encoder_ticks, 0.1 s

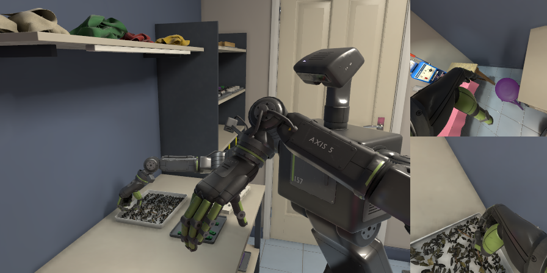R joints 12 58 8 62 64 -56 -19, 453 -648 37, 1 0 -100, 98 -21 1, 4, tips 18 33 107, 18 61 108, 6 44 74, -10 40 66, -21 39 60. L joints 102 40 -73 110 72 -96 66, 489 134 362, 0 0 -100, -100 0 0, 96, tips 15 12 123, 21 -106 124, 4 -106 125, -13 -107 122, -28 -104 102. Torso joints 458. Base. Camera 748 575 662, -46 -85 -24, -88 48 -1
2181,2704,2141,2749,2776,1412,1831,4,18,33,107,18,61,108,6,44,74,-10,40,66,-21,39,60,3206,2503,1218,3296,2868,950,2797,96,15,12,123,21,-106,124,4,-106,125,-13,-107,122,-28,-104,102,458,0,0,2048

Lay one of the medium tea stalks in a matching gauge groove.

2129,2691,2162,2777,2770,1440,1847,5,18,33,107,18,61,108,6,44,75,-10,41,66,-22,39,59,3206,2503,1218,3296,2868,950,2797,96,15,12,123,21,-106,124,4,-106,125,-13,-107,122,-28,-104,102,458,0,0,2048
